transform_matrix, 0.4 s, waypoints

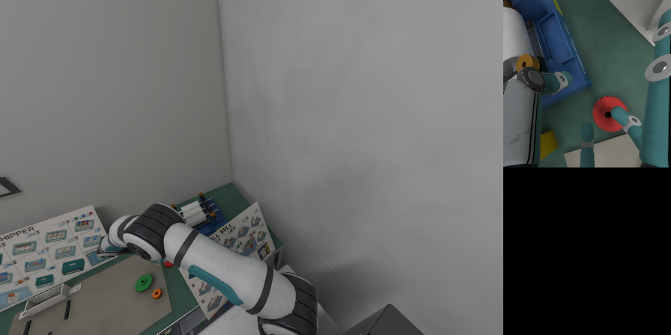R 582 239 106, 5 -62 -79, -10 78 -62, 67, tips 0 -42 148, 107 -35 134, 24 34 148, -24 34 148, -111 -36 130. Base. Camera 16 141 905, 67 -44 -60, -55 -83 0
matrix: -0.993 -0.101 0.054 0.582 -0.113 0.779 -0.616 0.239 0.020 -0.618 -0.786 0.106; gripper: 0.067; thumb: 0.000 -0.042 0.148; index: 0.107 -0.035 0.134; middle: 0.024 0.034 0.148; ring: -0.024 0.034 0.148; little: -0.111 -0.036 0.130
base: 0.000 0.000 0.000

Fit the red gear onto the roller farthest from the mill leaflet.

gripper: 0.158; thumb: 0.000 -0.089 0.147; index: 0.086 -0.028 0.146; middle: 0.053 0.073 0.147; ring: -0.052 0.072 0.147; little: -0.086 -0.028 0.147
